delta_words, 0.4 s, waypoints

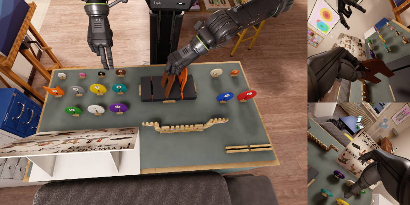R -136 406 382, 0 100 0, 6 0 -100, 81, tips 13 -11 103, 20 89 104, 5 90 105, -8 33 55, -18 33 50. L 71 474 369, -17 98 -9, 92 19 36, 2, tips 12 -29 105, 20 -42 106, 5 -44 104, -9 -35 47, -18 -35 43. Base. Camera 710, 1 89 46, 100 -1 0

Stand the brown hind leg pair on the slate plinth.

R right 0t500500500i500500500m500500500r500500500l501500500 L left 64 down 39 away 48 tipaway 1 cw 16 tipright 1 close 2t503485495i499502499m499505498r500500500l501501501 B500500500
